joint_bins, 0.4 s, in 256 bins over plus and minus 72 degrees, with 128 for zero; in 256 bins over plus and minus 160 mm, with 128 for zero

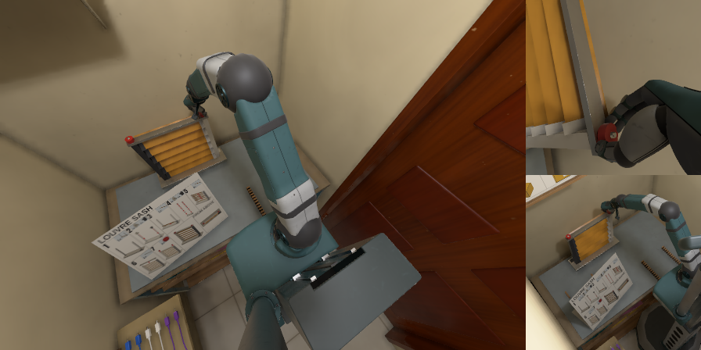R joints -6 33 91 15 -32, 716 66 1143, 19 -30 -93, 85 52 0, 24, tips 16 28 123, 20 68 125, 4 66 125. Torso joints 759. Base. Camera -1 140 1695, 45 -25 -86, -49 -87 0

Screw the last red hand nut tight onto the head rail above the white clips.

130 130 122 138 165 20 128 130 127 128 126 128 127 126 128 128 128 128 128
